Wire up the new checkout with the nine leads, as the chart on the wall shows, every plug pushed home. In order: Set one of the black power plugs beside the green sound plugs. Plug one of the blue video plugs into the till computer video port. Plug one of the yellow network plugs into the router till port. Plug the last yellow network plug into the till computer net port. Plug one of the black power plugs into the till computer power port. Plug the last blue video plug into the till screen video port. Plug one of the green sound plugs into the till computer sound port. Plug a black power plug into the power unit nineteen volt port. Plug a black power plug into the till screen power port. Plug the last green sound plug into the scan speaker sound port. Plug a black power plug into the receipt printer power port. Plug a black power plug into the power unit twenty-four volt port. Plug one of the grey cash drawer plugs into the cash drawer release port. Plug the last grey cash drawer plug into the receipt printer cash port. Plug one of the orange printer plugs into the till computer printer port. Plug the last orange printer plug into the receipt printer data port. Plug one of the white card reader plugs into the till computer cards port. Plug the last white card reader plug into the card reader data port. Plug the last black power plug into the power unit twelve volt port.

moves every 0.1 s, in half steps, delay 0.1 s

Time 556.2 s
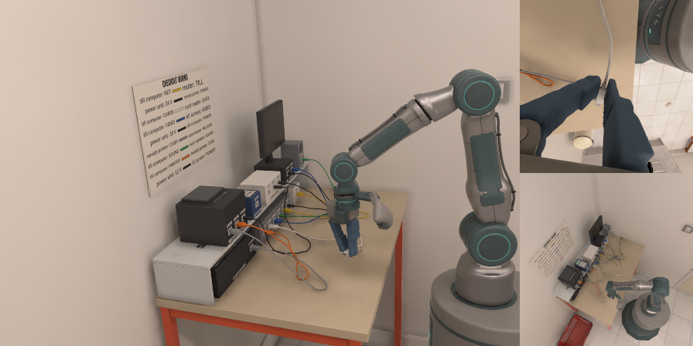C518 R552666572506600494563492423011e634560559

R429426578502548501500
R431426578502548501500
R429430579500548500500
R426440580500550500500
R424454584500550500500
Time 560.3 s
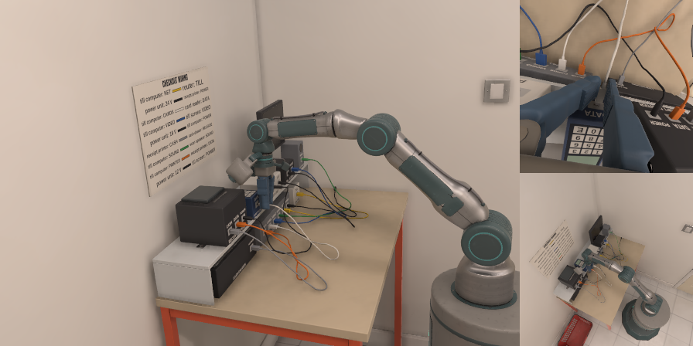C518 R497657627497599489464489407011e583591590

R490498506495500504500
hold
hold
R491498504500502504500
R489498503497502505500
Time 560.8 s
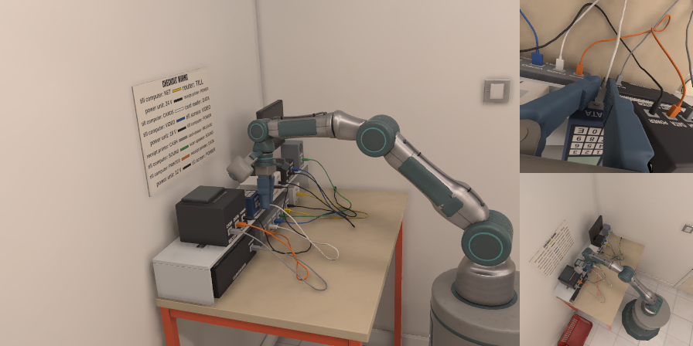C518 R497657627496599486465485408011e583592592

R491496504494502506500
R491496504492502507500
R491496504494500506500
R491496504497500505500
hold
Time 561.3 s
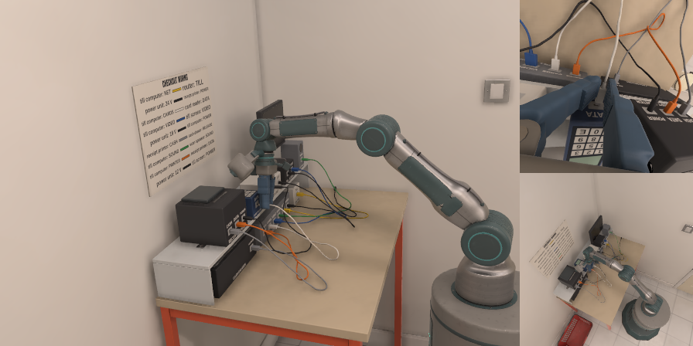C518 R497657626494598479465478409011e583593593

hold
R491496504503502502500
R491498504506502501500
R490498506509502500500
R492498507513500501500
